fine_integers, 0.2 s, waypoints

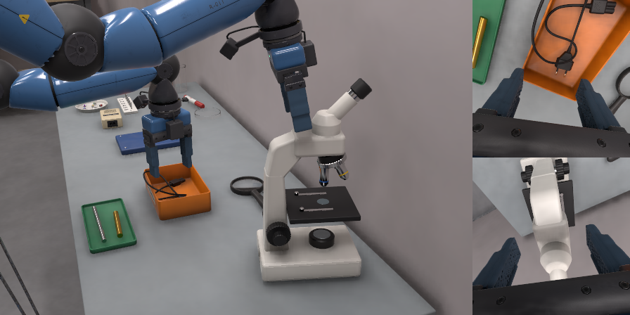R 657 56 1102, 20 -1 -98, 3 100 0, 88. L 423 296 910, 1 0 -100, 87 50 0, 70. Base. Camera 487 -797 1411, 7 91 -41, 100 -9 -3
65667,5575,110243,408,29395,-39,8796,42343,29573,90997,15735,27090,6,7041,0,0,0

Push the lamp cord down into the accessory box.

65617,5531,110303,279,29399,-28,8796,39301,28785,93470,14175,27980,-118,7120,-6,-1,-1
